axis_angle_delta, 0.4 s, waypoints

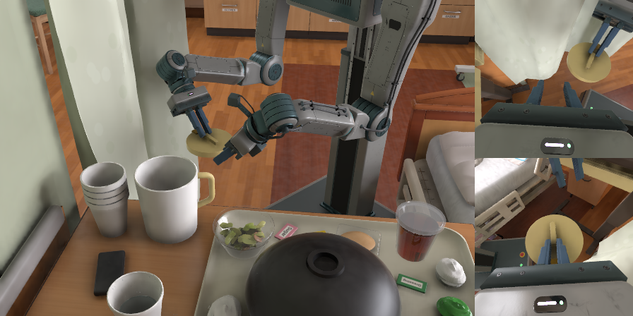R 502 -63 822, 1 73 -69, 100 0 1, 11. L 553 94 848, 27 -63 -73, -91 -41 2, 40. Camera 1139 899 1506, -51 -65 -56, -79 62 -1

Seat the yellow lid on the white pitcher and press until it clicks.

right position: 1.4 4.0 -1.8; rotation: -0.51 0.51 0.69 0.5; gripper: 0.0
left position: -3.0 -3.3 -0.8; rotation: -0.15 -0.05 -0.99 19.7
